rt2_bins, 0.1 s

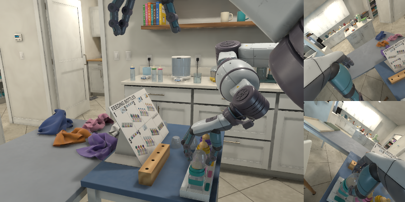R 592 42 142, 16 -1 -99, 99 -5 16, 42, tips 22 25 153, 30 87 155, 6 88 155. L 715 213 568, 0 0 -100, -100 0 0, 119, tips 22 14 152, 30 -130 154, 6 -130 154. Base. Camera 529 785 535, 29 -93 -25, -96 -29 -2

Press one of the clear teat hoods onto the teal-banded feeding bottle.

0 128 128 126 128 128 128 197 128 128 128 128 128 128 128 128 128 128 128 128 128 128 128 0 128 128 128 128 128 128 128 128 128 128 128 128
